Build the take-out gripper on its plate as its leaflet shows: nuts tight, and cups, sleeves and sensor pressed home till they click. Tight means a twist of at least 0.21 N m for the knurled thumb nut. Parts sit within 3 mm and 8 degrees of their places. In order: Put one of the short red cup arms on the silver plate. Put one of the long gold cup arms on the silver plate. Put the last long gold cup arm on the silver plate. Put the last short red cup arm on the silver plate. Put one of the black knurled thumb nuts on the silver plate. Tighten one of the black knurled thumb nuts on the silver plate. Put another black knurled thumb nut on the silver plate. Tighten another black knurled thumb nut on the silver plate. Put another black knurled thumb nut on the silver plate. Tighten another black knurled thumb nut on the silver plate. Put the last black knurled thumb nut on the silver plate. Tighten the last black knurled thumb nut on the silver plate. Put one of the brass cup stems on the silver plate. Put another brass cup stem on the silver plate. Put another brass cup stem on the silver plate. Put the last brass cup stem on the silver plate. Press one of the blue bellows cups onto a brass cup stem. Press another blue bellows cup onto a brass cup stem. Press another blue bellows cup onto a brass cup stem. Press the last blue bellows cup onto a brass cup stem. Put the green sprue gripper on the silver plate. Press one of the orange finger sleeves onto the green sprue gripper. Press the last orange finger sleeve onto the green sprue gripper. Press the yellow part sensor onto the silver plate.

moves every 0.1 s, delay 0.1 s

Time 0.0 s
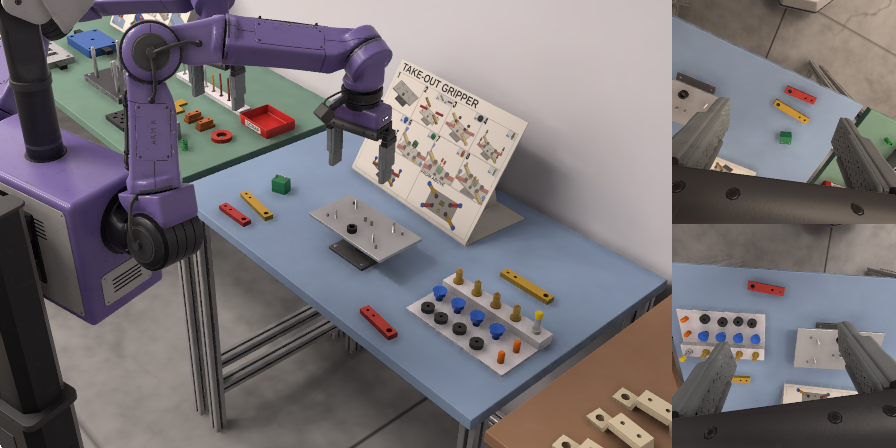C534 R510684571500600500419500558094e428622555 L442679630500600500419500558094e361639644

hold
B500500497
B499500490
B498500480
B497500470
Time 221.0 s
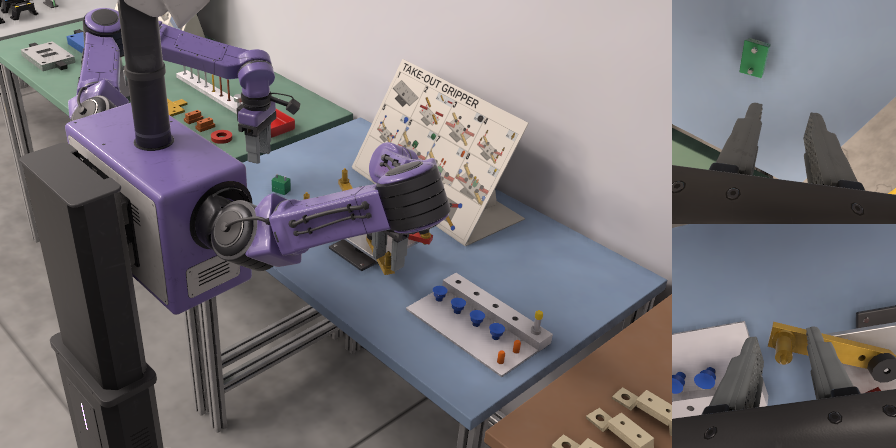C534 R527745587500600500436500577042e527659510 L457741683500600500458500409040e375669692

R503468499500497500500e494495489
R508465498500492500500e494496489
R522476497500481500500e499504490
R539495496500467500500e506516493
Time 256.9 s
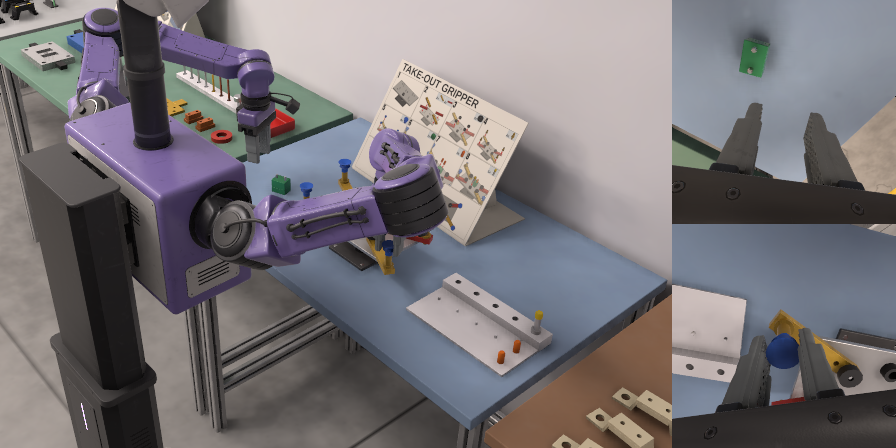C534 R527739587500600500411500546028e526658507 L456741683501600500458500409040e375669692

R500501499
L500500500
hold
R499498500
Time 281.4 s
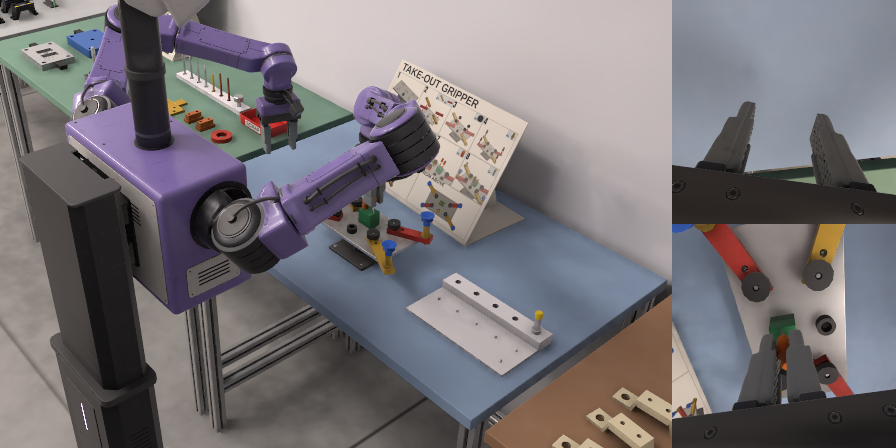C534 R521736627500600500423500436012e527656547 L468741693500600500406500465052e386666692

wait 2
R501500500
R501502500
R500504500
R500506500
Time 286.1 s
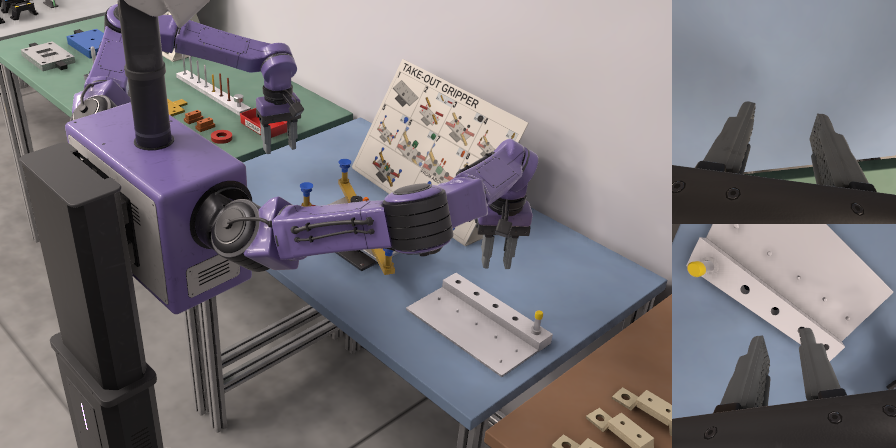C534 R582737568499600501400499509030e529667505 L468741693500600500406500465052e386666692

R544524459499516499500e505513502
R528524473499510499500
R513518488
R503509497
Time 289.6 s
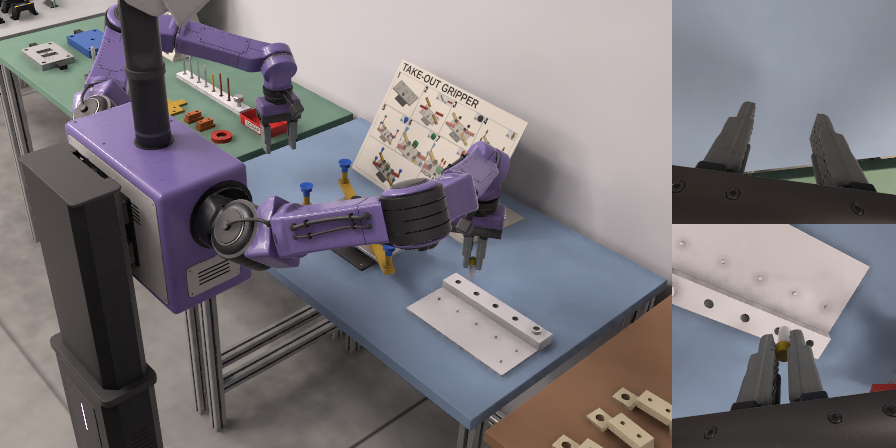C534 R562739582501600500404501527013e528660509 L468741693500600500406500465052e386666692

R438490545e496477534
R439491545e494478538
R439490545e492478541
R438490545e489480544
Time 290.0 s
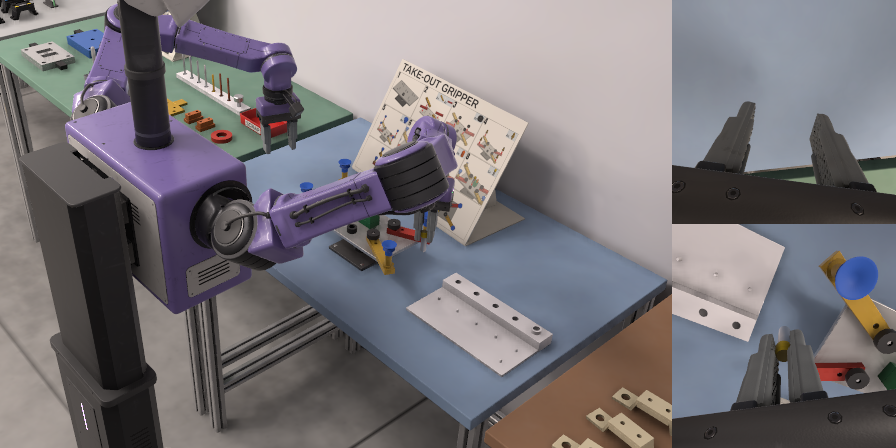C534 R540735599501600500404501527013e526651523 L468741693500600500406500465052e386666692

R438491545e487481547
R441496543e486486548
R446502540e486491546
R461511529
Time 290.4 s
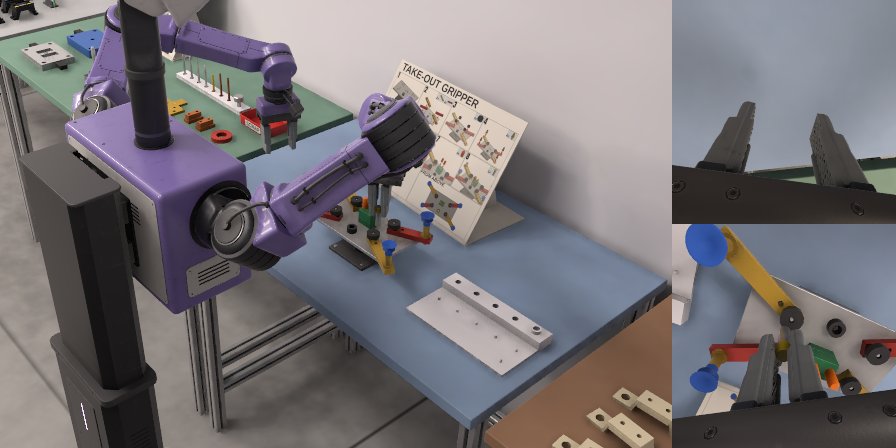C534 R518733615501600500404501527013e521645540 L468741693500600500406500465052e386666692

R476517517
R490516507
R497510502
R500504500
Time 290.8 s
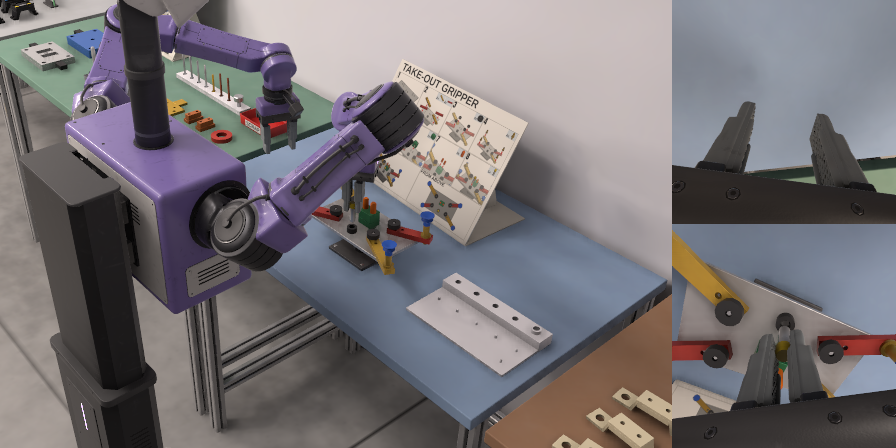C534 R510738622500600500404500527013e520646547 L468741693500600500406500465052e386666692

R500501500
hold
hold
hold
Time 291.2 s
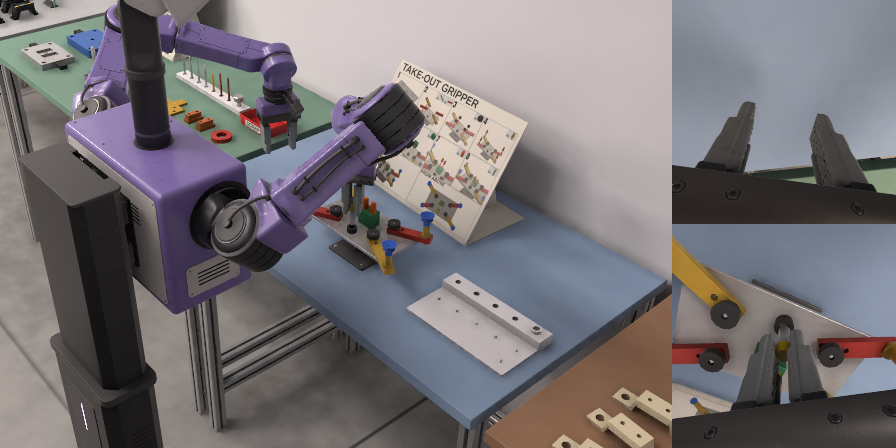C534 R510739622500600500404500527013e520646547 L468741693500600500406500465052e386666692

hold
R500502500
R500504500
R500506500
R500506500
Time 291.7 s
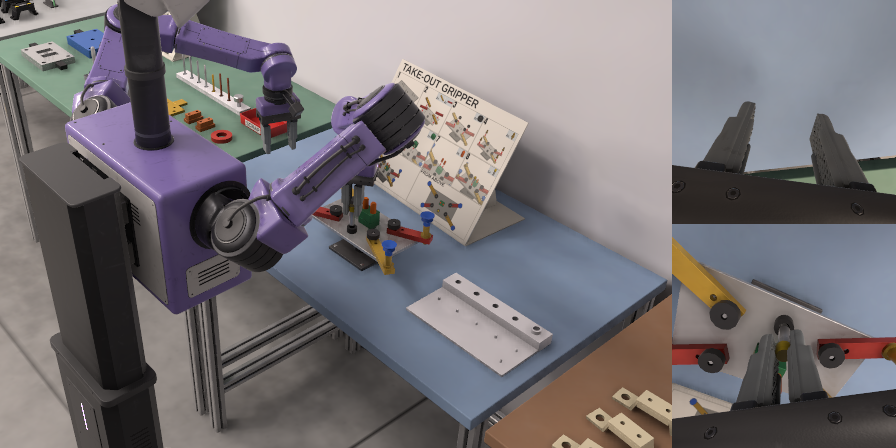C534 R510740622500600500404500527013e520647548 L468741693500600500406500465052e386666692

R500507499
R500507499
R500507500
R500505500
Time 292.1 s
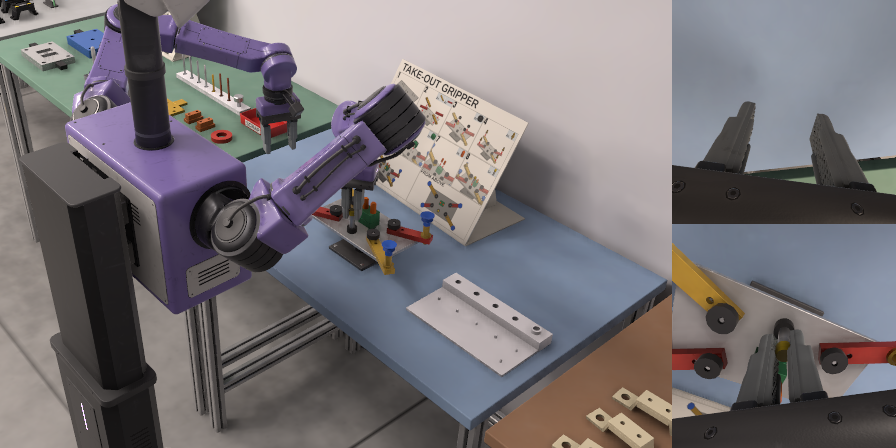C534 R510742622500600500404500527013e521647549 L468741693500600500406500465052e386666692

R500504500
R500504500
R500505500
R500507500
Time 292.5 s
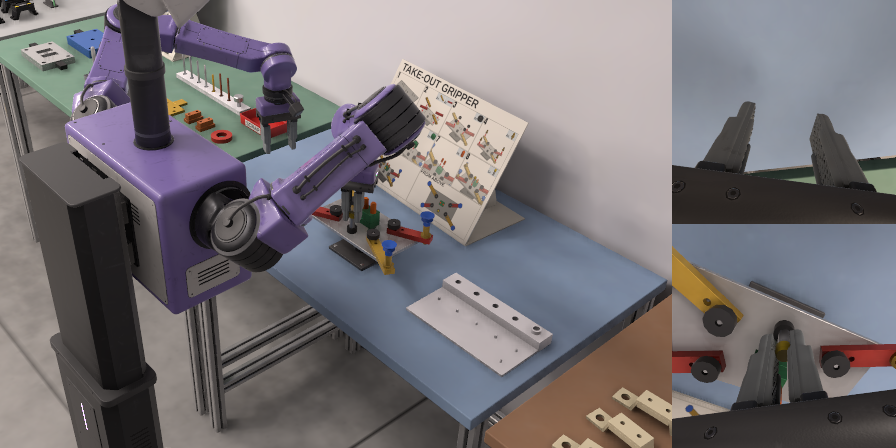C534 R510743622501600501404500527013e521648549 L468741693500600500406500465052e386666692

R500508500
R500509500
R501511499
R501500500
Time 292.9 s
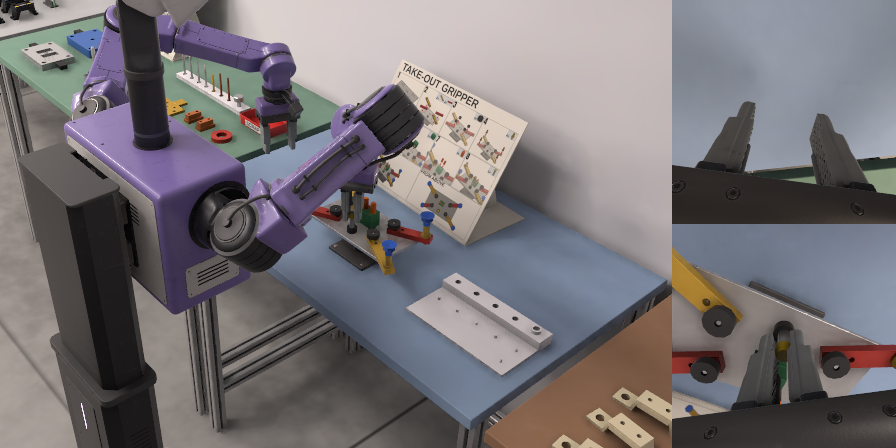C534 R510743622501600501404500527013e521648549 L468741693500600500406500465052e386666692

hold
hold
hold
hold
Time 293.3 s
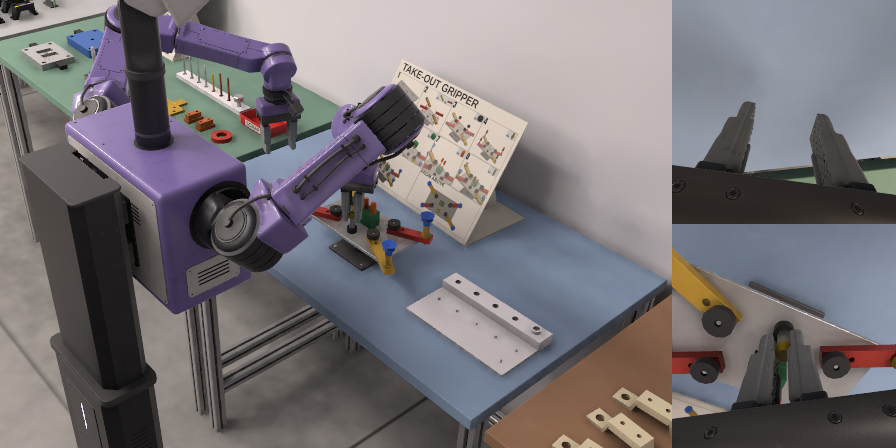C534 R510743622500600501404500527013e520648549 L468741693500600500406500465052e386666692

hold
R500500500500500500517
hold
hold
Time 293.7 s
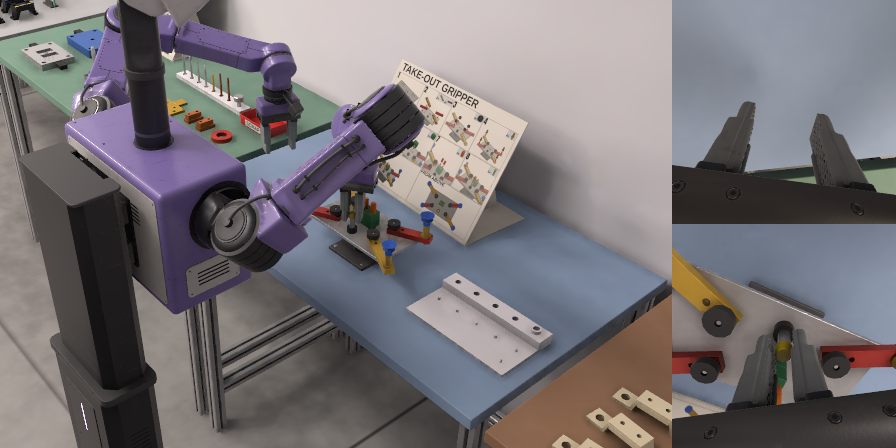C534 R510743622500600501404500527030e520647549 L468741693500600500406500465052e386666692

hold
R500496499
R500487499
R504477495
R513470485
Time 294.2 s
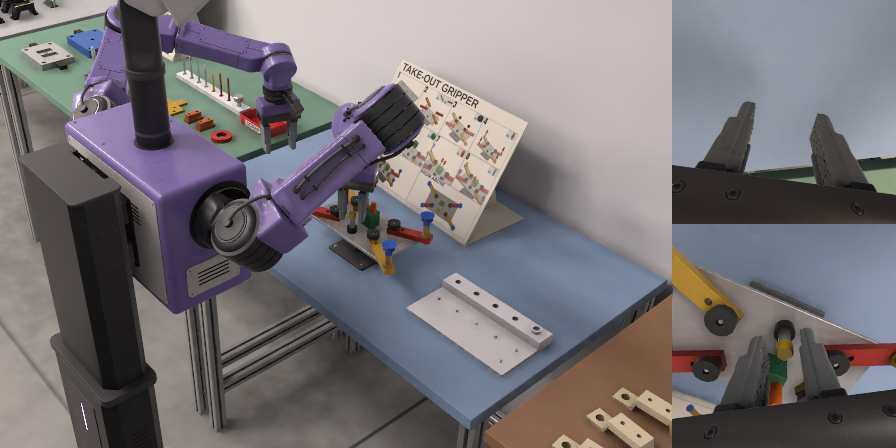C534 R510741622500600501404500527030e520646547 L468741693500600500406500465052e386666692

R524472472e506495460
R536482459e511503450
R543492450e512509444
R547498446e510514443
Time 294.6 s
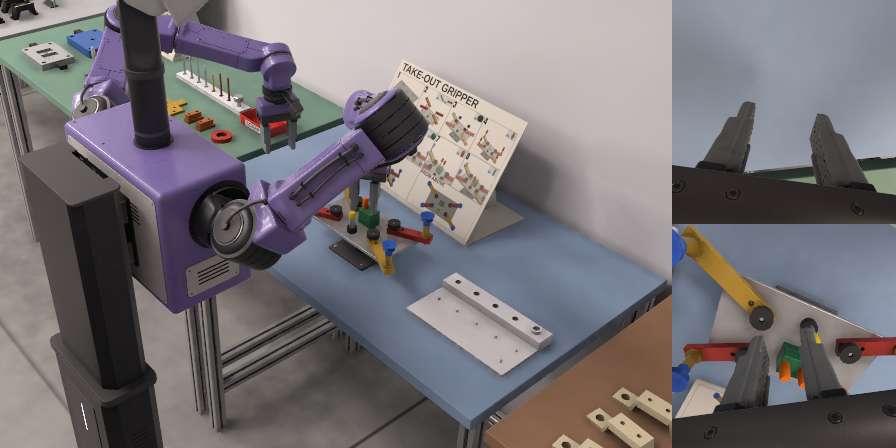C534 R520732610500600501404500527030e522645529 L468741693500600500406500465052e386666692

R546500446499501500500e507518443
R545501447e504522445
R546501447e500524448
R546502446e498527451
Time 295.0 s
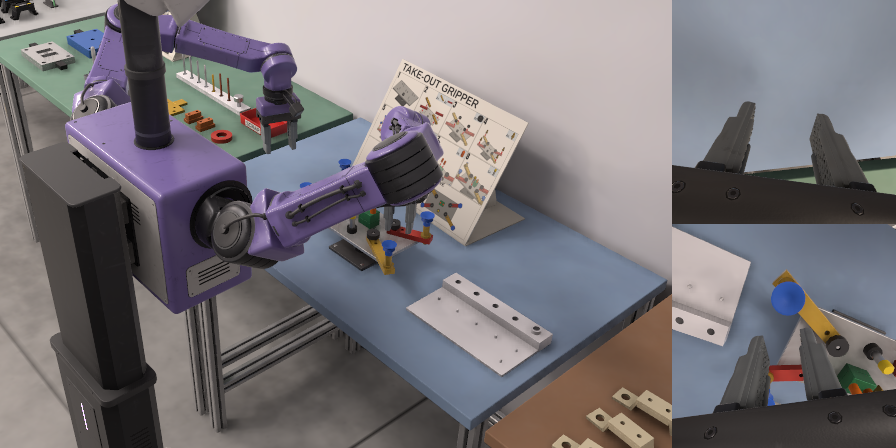C534 R536731590500600501404499528030e524653508 L468741693500600500406500465052e386666692

R547502445e496530454
R546503446e495534458
R544509450e497543463
R537520456e498543472
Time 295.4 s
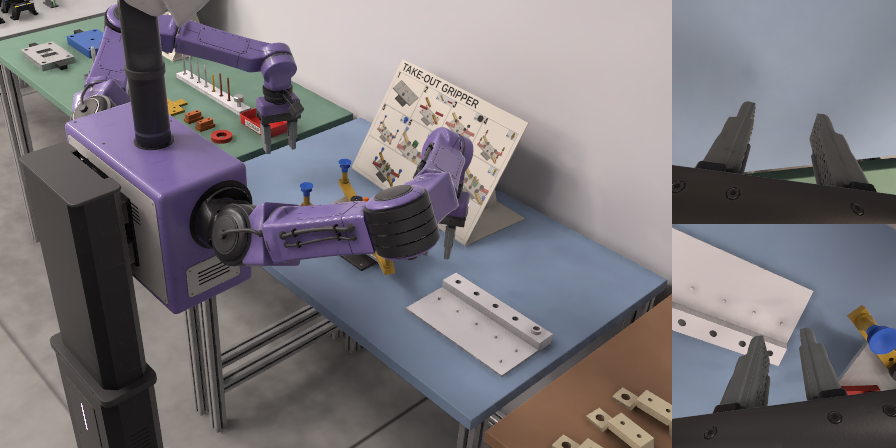C534 R553732570500600502404499528030e522667491 L468741693500600500406500465052e386666692

R528526467e499535482
R516523481
R506515493
R501507499
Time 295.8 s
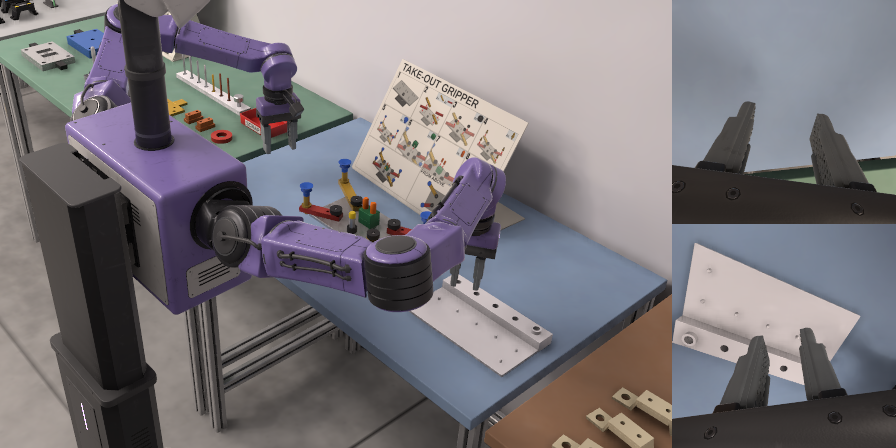C534 R562740559500600501404499528030e521676486 L468741693500600500406500465052e386666692

hold
hold
hold
hold
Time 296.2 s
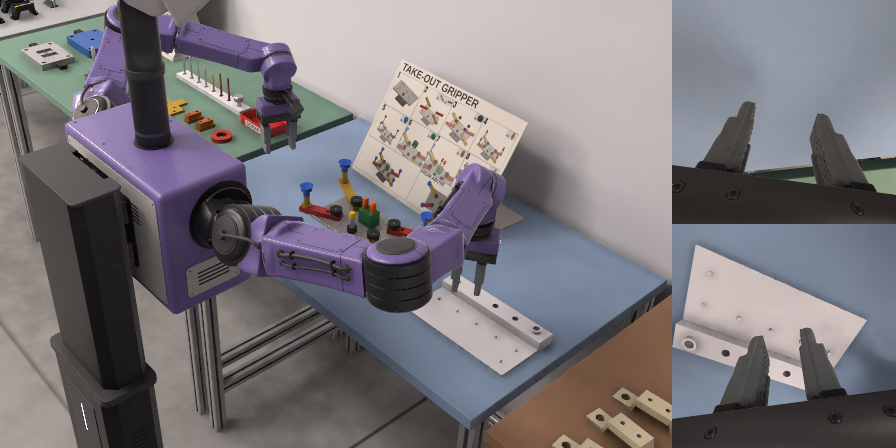C534 R562741559500600500404500528030e521676486 L468741693500600500406500465052e386666692

hold
hold
hold
hold
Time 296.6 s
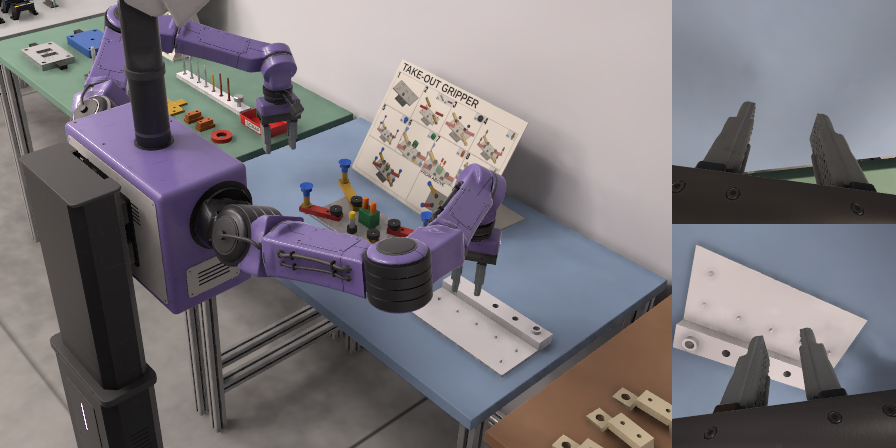C534 R562741559500600500404500528030e521676486 L468741693500600500406500465052e386666692

hold
hold
hold
hold
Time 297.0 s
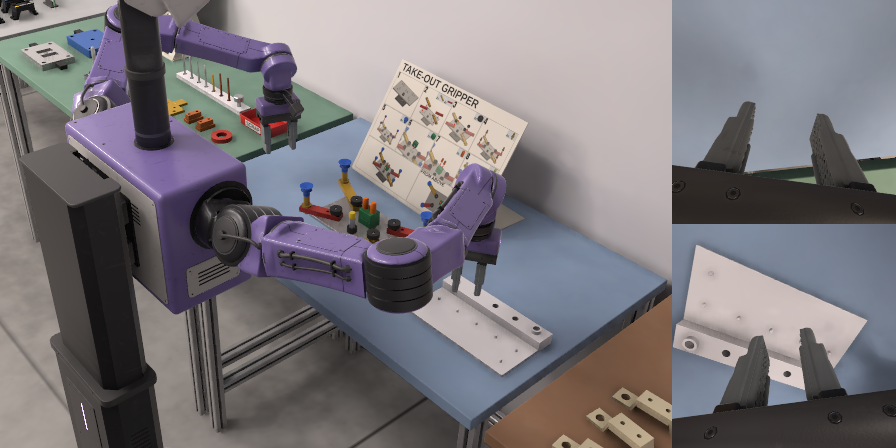C534 R562741559500600500404500528030e521676486 L468741693500600500406500465052e386666692

done
